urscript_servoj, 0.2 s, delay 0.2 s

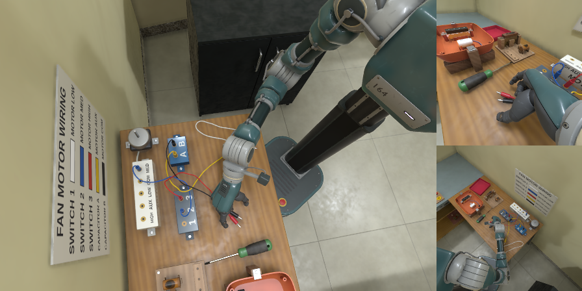R joints -3 16 -18 105 31 -53 21, 457 -19 37, -5 51 -86, 99 10 0, 53, tips 15 0 124, 15 93 125, 7 43 74, -10 40 66, -21 39 60. Torso joints 825. Base. Camera 578 -34 865, -25 -22 -94, -77 64 6
servoj([-0.0451, 0.2785, -0.3175, 1.8352, 0.5493, -0.9313, 0.3713])
rq_move(115)
set_thumb([0.015, 0.000, 0.124])
set_index([0.015, 0.093, 0.125])
set_middle([0.007, 0.043, 0.074])
set_ring([-0.010, 0.040, 0.066])
set_little([-0.021, 0.039, 0.060])
set_torso([0.825])
set_base([0.000, 0.000, 0.0000])

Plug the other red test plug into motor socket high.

servoj([-0.0453, 0.2775, -0.3191, 1.8157, 0.5587, -0.9117, 0.3609])
set_middle([0.007, 0.043, 0.073])
set_ring([-0.010, 0.040, 0.065])
set_base([0.000, 0.000, 0.0003])
